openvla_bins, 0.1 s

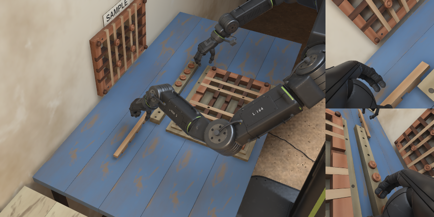R 190 -208 1647, -1 71 70, -95 21 -23, 39, tips 13 13 105, 20 65 105, 6 66 105, -8 34 54, -18 34 49. L -82 30 1417, 0 70 71, 84 38 -37, 30, tips 12 -18 104, 20 -60 105, 6 -61 105, -8 -33 56, -18 -33 50. Base. Camera 1102, 1 -71 -71

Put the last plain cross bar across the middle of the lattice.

124 125 130 128 133 132 125 128 128 128 128 128 128 128 128 128 128 128 128 128 128 128 127 132 132 127 126 127 95 128 128 128 128 128 128 128 128 128 128 128 128 128 128 128 128 128 128
